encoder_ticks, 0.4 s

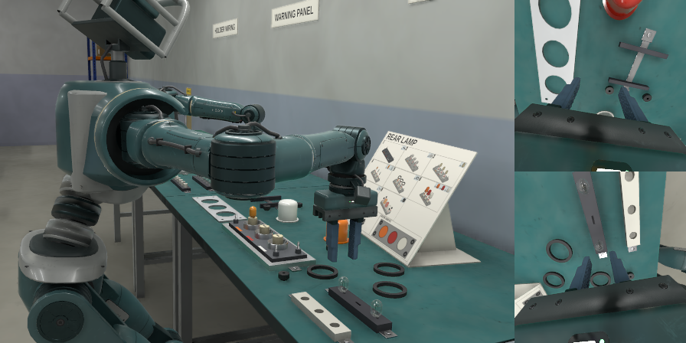R joints 92 80 -92 114 -90 90 -56, 385 -378 90, 0 0 -100, -100 1 0, 33. L joints 98 58 -101 101 -87 85 -47, 464 292 86, 1 0 -100, 100 0 1, 70. Torso joints 302. Base. Camera -113 -1164 419, 37 91 -19, 93 -37 2
3091,2955,1005,3344,1028,3067,1416,33,3162,2708,901,3201,1060,3013,1514,70,302,0,0,2048

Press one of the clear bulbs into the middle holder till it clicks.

3067,2961,994,3337,1007,3037,1404,33,3162,2708,901,3201,1060,3013,1514,70,302,0,0,2048
